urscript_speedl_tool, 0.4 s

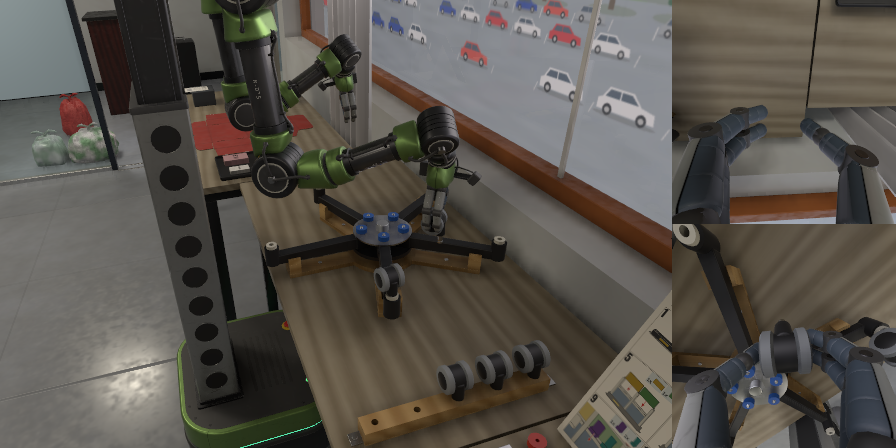R 209 561 977, -3 100 -4, -41 -4 -91, 41, tips 0 -29 144, 12 30 146, -12 30 147. L 23 518 1610, 9 99 8, -21 -6 97, 36, tips 0 27 145, 12 -26 146, -12 -27 147. Base. Camera 740, -2 50 86, 100 3 0

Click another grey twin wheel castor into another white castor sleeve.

speedl(in_tool([-0.063, -0.270, -0.017, -0.03, 0.00, -0.63]), a=5) # right
rq_move(201) # right
set_thumb([0.000, 0.000, 0.000]) # right
set_index([0.000, 0.000, 0.000]) # right
set_middle([0.000, 0.000, 0.000]) # right
speedl(in_tool([0.000, 0.000, 0.000, 0.00, 0.00, 0.00]), a=5) # left
rq_move(182) # left
set_thumb([0.000, 0.000, 0.000]) # left
set_index([0.000, 0.000, 0.000]) # left
set_middle([0.000, 0.000, 0.000]) # left
set_base([0.000, 0.000, 0.000])
